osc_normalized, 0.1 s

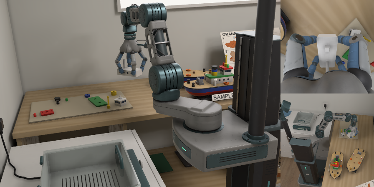R 218 -527 151, 1 0 -100, 100 -4 1, 83, tips 0 -51 157, 51 0 157, 0 51 157, -51 0 157. Base. Camera 548 1013 557, -22 -92 -32, -97 25 -4

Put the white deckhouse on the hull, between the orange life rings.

[-0.171, -0.035, 0.016, 0.003, -0.008, 0.060, 0.15, 0.000, 0.000, 0.000, 0.000, 0.000, 0.000, 0.000, 0.000, 0.000, 0.000, 0.000, 0.000, 0.000, 0.000, 0.000]
